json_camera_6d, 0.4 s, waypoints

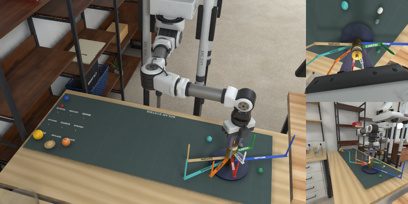R 317 160 1234, 0 75 66, 94 -23 27, 28. Base. Camera 1086, 0 -75 -66
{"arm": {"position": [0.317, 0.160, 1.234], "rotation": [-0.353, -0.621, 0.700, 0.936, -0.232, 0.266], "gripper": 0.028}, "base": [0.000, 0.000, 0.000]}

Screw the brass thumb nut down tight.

{"arm": {"position": [0.318, 0.160, 1.234], "rotation": [0.506, -0.571, 0.646, 0.863, 0.339, -0.375], "gripper": 0.000}, "base": [0.000, 0.000, 0.000]}
